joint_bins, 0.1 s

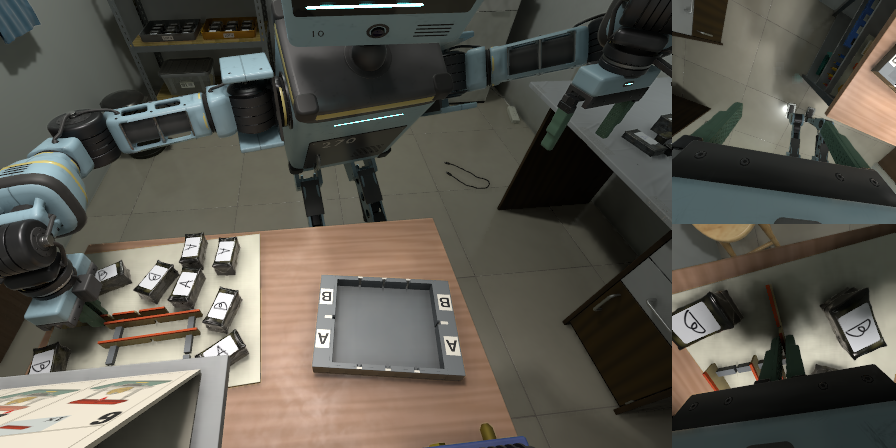R joints 130 89 -88 90 -90 97 -80, 429 -607 31, 0 0 -100, -99 14 0, 7. L joints 160 54 -88 103 -62 113 -125, 449 294 248, 0 0 -100, 0 -100 0, 110. Torso joints 265. Base. Camera 810 -266 595, -63 19 -76, 29 96 0

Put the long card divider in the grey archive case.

128 128 128 128 128 128 128 0 128 128 128 128 128 128 128 255 128 128 128 128
